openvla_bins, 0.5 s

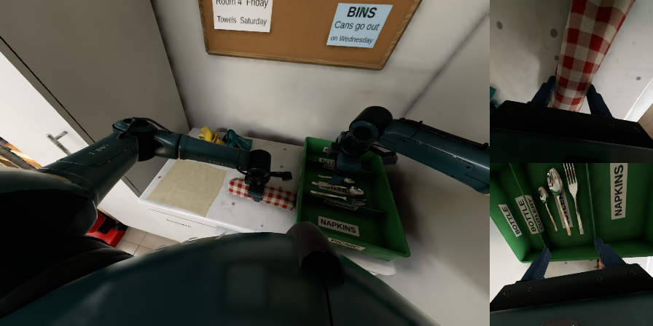R 285 20 545, 8 49 87, -29 84 -45, 83. L 52 104 631, 7 49 87, -27 85 -46, 58. Base. Camera 581, 0 -66 -75

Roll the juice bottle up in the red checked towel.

128 128 128 128 128 128 193 128 127 128 79 118 139 112 128 128 128
